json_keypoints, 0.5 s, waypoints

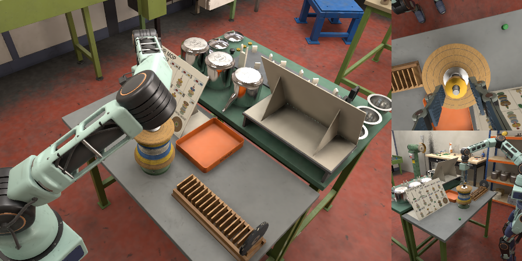R 549 92 280, 1 0 -100, 12 99 0, 49. Base. Camera -34 -514 1046, 57 40 -71, 61 -79 4
{"arm": {"points": [548.3, 91.4, 399.8, 544.8, 57.6, 279.6, 553.1, 125.9, 279.9]}, "base": [0.0, 0.0, 0.000]}

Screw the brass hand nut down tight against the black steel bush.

{"arm": {"points": [548.0, 90.7, 399.7, 548.2, 66.0, 279.7, 549.5, 115.7, 279.8]}, "base": [-0.7, -0.6, 0.000]}
